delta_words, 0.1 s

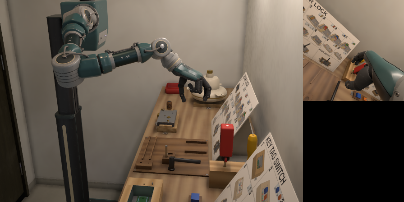R 148 422 1170, 11 99 -6, 98 -11 -14, 61, tips 15 9 124, 23 85 125, 6 85 125, -10 40 66, -21 39 59. Base. Camera 693, -1 35 94, 100 2 0

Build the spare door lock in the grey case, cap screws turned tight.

R right 33 up 10 near 42 tipaway 1 cw 1 tipleft 2 open 1t500500500i500500500m500500500r500500500l500500500 B500500500
